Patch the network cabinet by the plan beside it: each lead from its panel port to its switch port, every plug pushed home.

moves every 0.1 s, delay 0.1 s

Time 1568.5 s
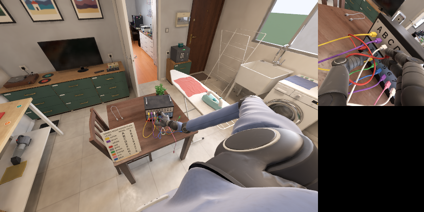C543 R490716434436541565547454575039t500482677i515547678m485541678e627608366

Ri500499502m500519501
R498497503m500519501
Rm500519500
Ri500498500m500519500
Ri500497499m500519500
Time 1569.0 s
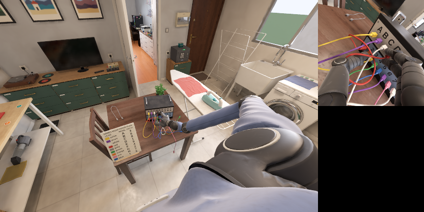C543 R490716434436541565547454576040t500482677i515547679m485543677e627608366

R499498503i500497498m500519500
R500498496
R502497490i500502500m500504501
R510491490m500502502e508490498
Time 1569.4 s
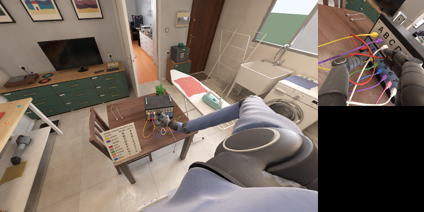C543 R490716432436542565547454576044t500482677i515544677m485552678e628608365

R517486492m500494502e513484497
R521490492m500496500e514485495
R521499490
R513501493
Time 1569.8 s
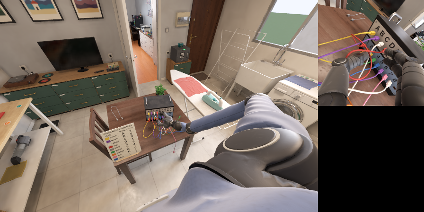C543 R498713428436542564546454576042t500482677i515546678m485547679e633602363

R505500496
R501499498
hold
hold
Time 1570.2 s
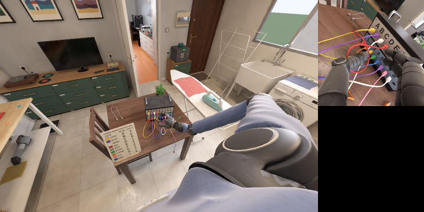C543 R500714428436542564546454576042t500482677i515546678m485546678e634602363

hold
R511482499
R524466500500500499500
R536458505500501494500
R540459511500502488500
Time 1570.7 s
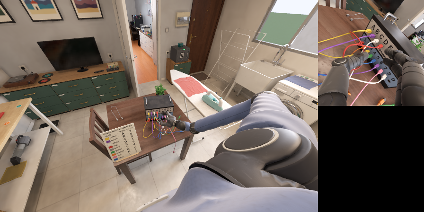C543 R506705428436543564546454576042t500482677i515547678m485546678e642591359

R539462521499502482500
R532467528498502478500
R522471532498502476500
R514472532497501476500
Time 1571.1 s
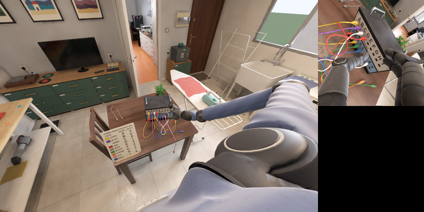C543 R521692438452558566534444575042t500482677i515547678m485546678e649574357

R510473532496501477500
R508473532495501478500
R506473533495501478500e477501525
R506473533494501478500
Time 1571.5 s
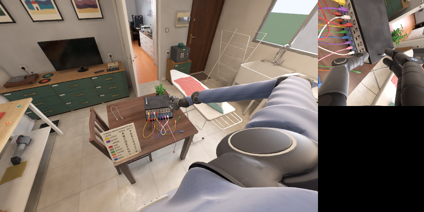C543 R526682452473573563516439578042t500482677i515547678m485546678e644572362

R506472534493500477500
R502471537492500477500
R496471539491500477500
R487471541491500478500
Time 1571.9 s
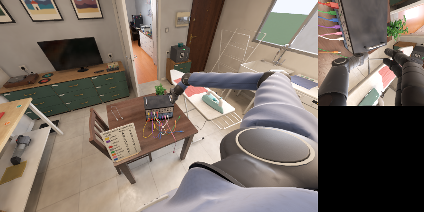C543 R529672466496583555497444583042t500482677i515547678m485546678e627574377

R478471541492500481500e424502548
R472475533494500486500e431493540
R471477523497500492500e445483530
R478483512499501496500e465481519
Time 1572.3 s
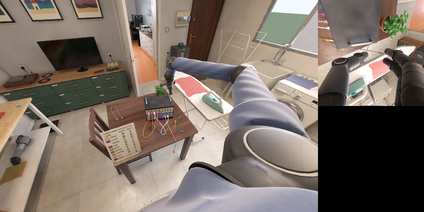C544 R522662482513587547484455588042t500482677i515547678m485547678e603571391

R488490505e481489510
Re492496504
hold
hold
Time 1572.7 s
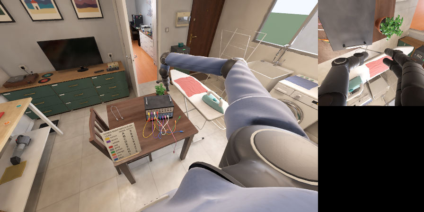C543 R518659485516587546484456588042t500482677i515547678m485547678e598567394

hold
hold
R499497498
hold
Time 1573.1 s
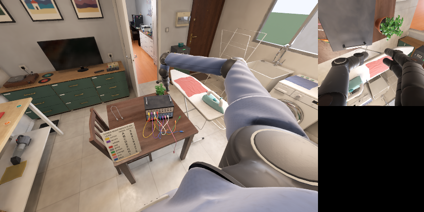C544 R517659485516587546484456588042t500482677i515547678m485546678e598567394

Rt500486500i500487501m500486501
Rt500477503i500483498m500483498
Rt500475504i500481497m500481497
Rt500475502i500481496m500481496
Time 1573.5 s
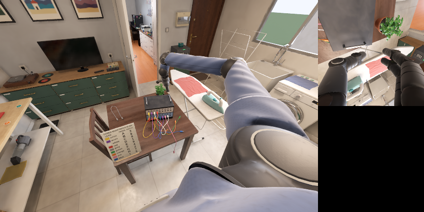C543 R517659485516587546484456588045t500466679i515534678m485534678e598567394

Rt500475500i500482495m500482495
Rt500475498i500482494m500482494
Rt500476497i500483493m500483493
Rt500482497i500484492m500484492
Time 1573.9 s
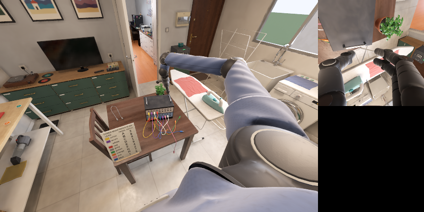C543 R517659485516587546484456588054t500435680i515513671m485512672e598567394

Rt500486498i500484491m500484491
Rt500490498i500485490m500485490
Rt500494499i500486489m500486489
Ri500486489m500486489
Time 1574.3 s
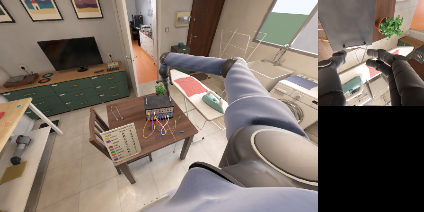C543 R517659485516587546484456588053t500418677i515494661m485493661e598567394

Ri500487488m500487488
Ri500488488m500488488 B500499502
Rt500502500i500491489m500491489 B502494509
Rt500503500i500494490m500494491 B504488520
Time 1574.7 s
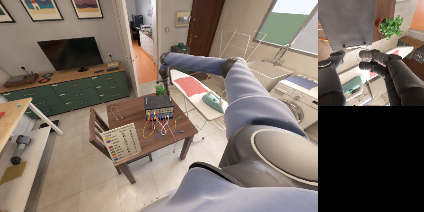C543 R518659485516587547484456588039t500416676i515478646m485478646e597567396

Rt500503500i500497492m500497492 B507482531
Ri500498493m500499493 B509476540
Ri500499493m500499494 B511470548
Ri500499493m500500494 B513466556
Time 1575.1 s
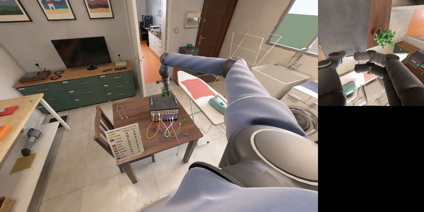C543 R518659485516587546484456588031t500420676i515474636m485474636e596568398

Rt500501500i500500494m500500494 B515463563
Rt500502500i500500494m500500494 B516461567
Rt500503500i500500494m500500494 B517459570
Ri500500494m500500494 B517458571
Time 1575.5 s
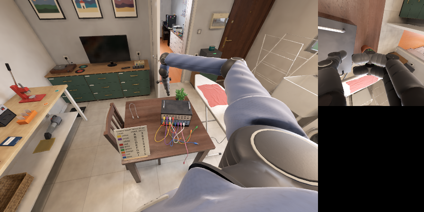C543 R517659485516587546484456588030t500421677i515474628m485473629e594567399

Rt500499500i500501494m500501494 B517458570
Ri500501494m500501494 B516460567
Rt500499500m500501495 B515463562
Rt500502500 B513467556
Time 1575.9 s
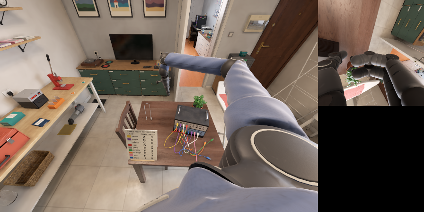C544 R517660484516587546484456588031t500421676i515474620m485474621e595567397

B511471549
Rt500502500 B509476540
B507482531
Rt500501500 B505488520
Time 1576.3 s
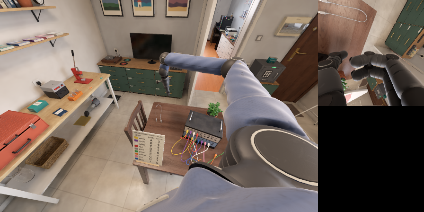C544 R517659484516587546484456588029t500423676i515475619m485475619e596567395

hold
hold
hold
hold
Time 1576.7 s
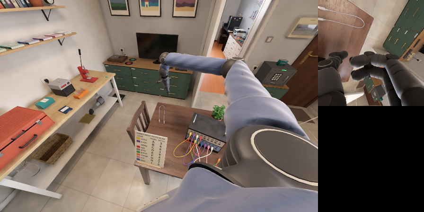C544 R517659484516587546484456588028t500424676i515475619m485475619e598567394

hold
hold
hold
hold
